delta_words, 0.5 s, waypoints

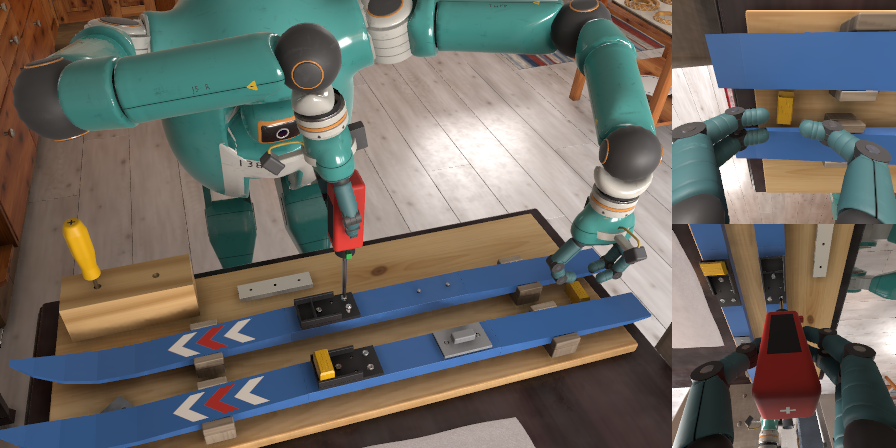R 9 512 616, 18 98 7, -27 -2 96, 35, tips 0 -27 145, 12 25 146, -12 26 147. L 380 676 656, 0 100 1, -98 0 -22, 29, tips 0 24 130, 12 -22 131, -12 -23 131. Base. Camera 740, 0 65 76, 100 1 0

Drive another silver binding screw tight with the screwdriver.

R left 1 down 11 tipaway 0 close 14t500537482i500471489m500471488 L up 1 near 1 open 1t500501500i500499501m500501500 B500500500
